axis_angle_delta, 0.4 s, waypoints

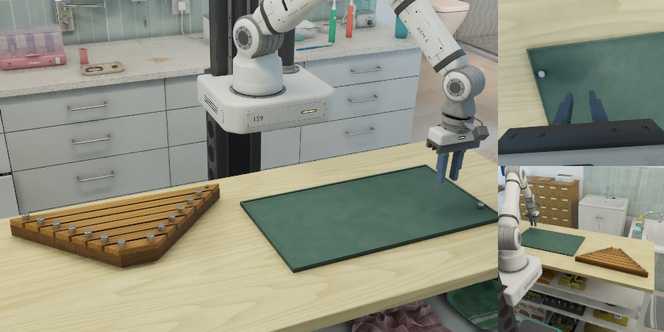R 625 247 96, 0 -1 -100, -1 -100 1, 26. Base. Camera 1626 -635 746, -83 32 -45, 36 93 1

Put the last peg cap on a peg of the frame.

position: 2.8 7.8 -3.2; rotation: 0.78 -0.62 0.07 0.3
